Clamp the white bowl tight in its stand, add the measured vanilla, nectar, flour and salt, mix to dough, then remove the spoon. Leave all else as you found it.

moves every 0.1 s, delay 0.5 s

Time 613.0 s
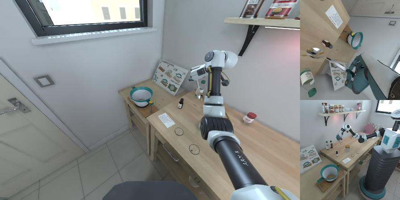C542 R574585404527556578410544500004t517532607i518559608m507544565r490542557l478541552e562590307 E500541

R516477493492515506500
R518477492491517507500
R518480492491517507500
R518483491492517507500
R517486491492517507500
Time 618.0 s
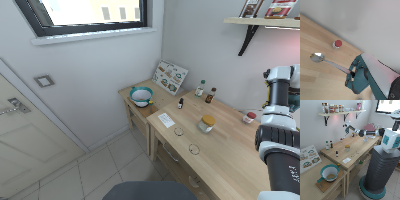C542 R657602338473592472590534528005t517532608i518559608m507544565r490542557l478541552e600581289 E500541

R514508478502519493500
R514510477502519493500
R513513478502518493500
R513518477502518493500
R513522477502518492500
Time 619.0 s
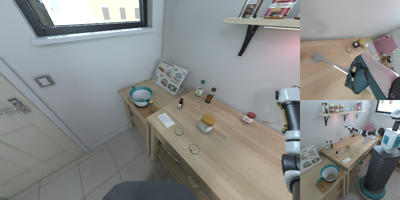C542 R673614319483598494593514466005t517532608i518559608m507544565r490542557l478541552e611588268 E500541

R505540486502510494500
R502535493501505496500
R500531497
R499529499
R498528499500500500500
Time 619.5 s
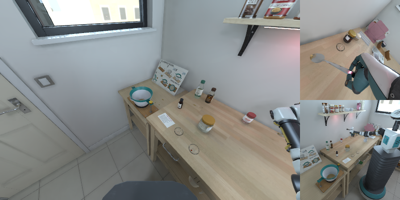C542 R681632308497600502579503438005t517532607i518559608m507544565r490542557l478541552e613593257 E500541

R498524499
R498520499
R498514499
R497509499
R498503499
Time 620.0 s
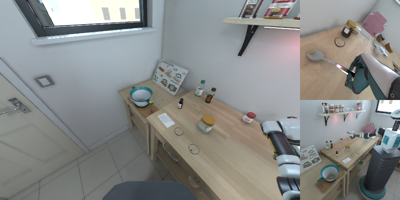C542 R683651305504600503573500431004t517532607i518559608m507544565r490542557l478541552e608601259 E500541

hold
hold
hold
hold
hold
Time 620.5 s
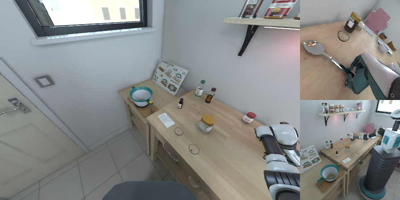C542 R683661305503600503573500431004t517532607i518559608m507544565r490542557l478541552e604603263 E500541

hold
Rt500503499i501497499
Rt500501500i500499500
Rt500499500i500501500
Rt500496500i499503499
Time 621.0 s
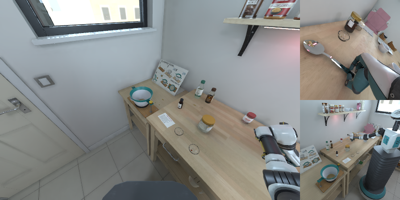C542 R683662305504600504573500431004t517532607i518559608m507544565r490542557l478541552e604604264 E500541

Rt500494500i499507499
Rt499483502i498518500m500499505r500500503l501498502
Rt498485502i498517502m500500506r500500504l501498505
Rt497490501m500500506r500500504l500499505
Rt498495500m500500505
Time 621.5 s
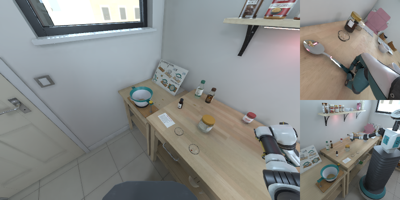C542 R683662305504600504573500431005t517532607i518559608m507544565r490542557l478541552e604604264 E500541

Rt499497500r500500502l500500502
Rr500500502
Ri499501500l501500502
Rt501499500r500499501
Rr500499501
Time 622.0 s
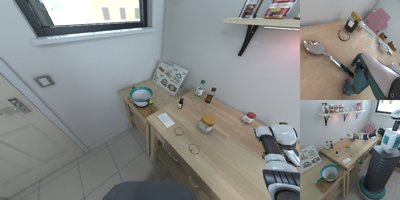C542 R683662305503600503573500431031t515515608i516578609m507544571r490542561l479539556e604604264 E500541

hold
Rr500499501
R498496499t501500501
R498488499r500499501
R499477499t501501500
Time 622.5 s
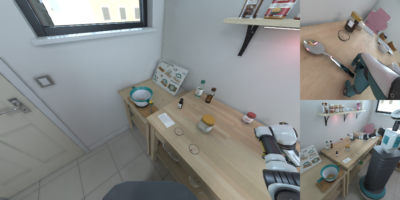C542 R683662305503600503573500431033t515513608i516579609m507543574r490542564l479539559e604603264 E500541

R499465498t500501500
R498457498
R498453499
R498455499
R499461499
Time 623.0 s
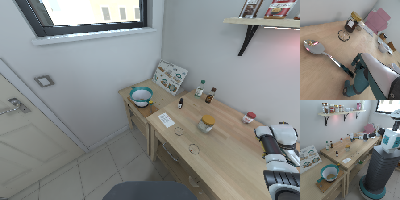C542 R683660305503600503573500431033t516513609i515580609m507543574r490540565l479539559e604603263 E500541

R499469499
R498479499
R498487499
R498493499
hold
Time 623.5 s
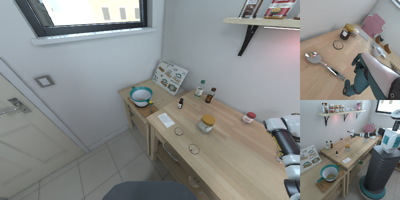C542 R683641305504600503573500431032t516514609i515580609m507543574r490540566l479539559e611597256 E500541

hold
hold
hold
hold
hold
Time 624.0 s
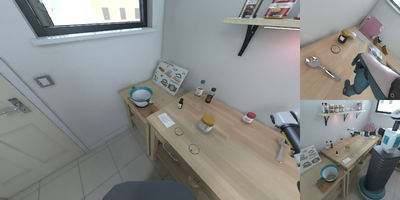C542 R683632305503600503573500431032t516514609i515580609m507543574r490540566l479539559e614592255 E500541

hold
hold
hold
hold
hold
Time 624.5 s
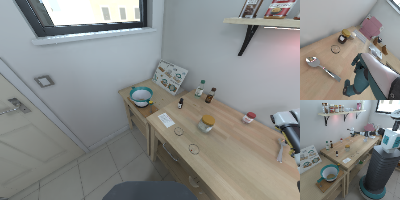C542 R683632305503600503573500431032t516514609i515580609m507543574r490540566l479539559e614592255 E500541

hold
hold
hold
hold
hold
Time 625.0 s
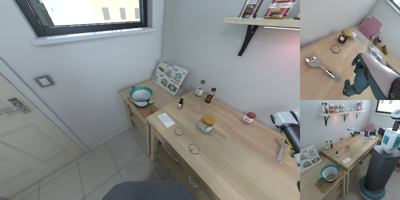C542 R683632305503600503573500431032t516514609i515580609m507543574r490540566l479539559e614592255 E500541

hold
hold
hold
hold
hold
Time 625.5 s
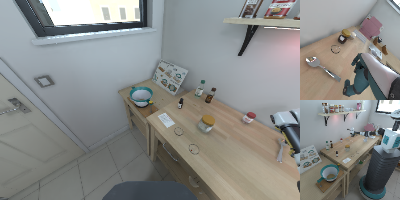C542 R683632305503600503573500431032t516514609i515580609m507543574r490540566l479539559e614592255 E500541

hold
hold
hold
hold
hold
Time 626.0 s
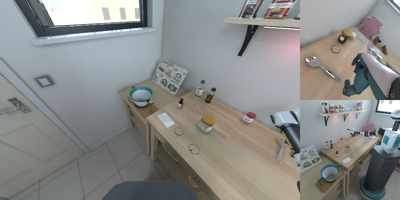C542 R683632305503600503573500431032t516514609i515580609m507543574r490540566l479539559e614592255 E500541

hold
hold
hold
hold
hold
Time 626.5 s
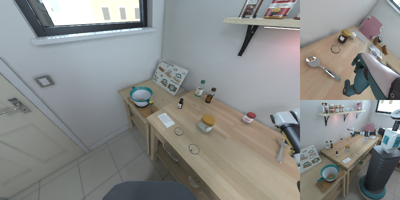C542 R683632305503600503573500431032t516514609i515580609m507543574r490540566l479539559e614592255 E500541

hold
hold
hold
hold
hold
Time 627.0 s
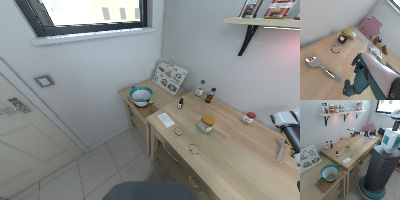C542 R683632305503600503573500431032t516514609i515580609m507543574r490540566l479539559e614592255 E500541

hold
hold
hold
hold
hold
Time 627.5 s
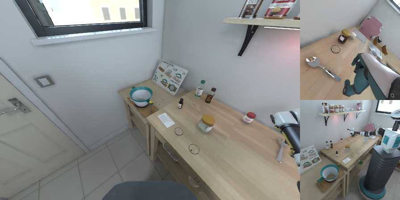C542 R683632305503600503573500431032t516514609i515580609m507543574r490540566l479539559e614592255 E500541

hold
hold
hold
hold
hold
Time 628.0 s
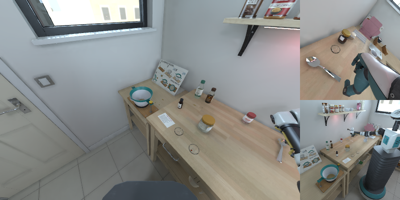C542 R683632305503600503573500431032t516514609i515580609m507543574r490540566l479539559e614592255 E500541

done
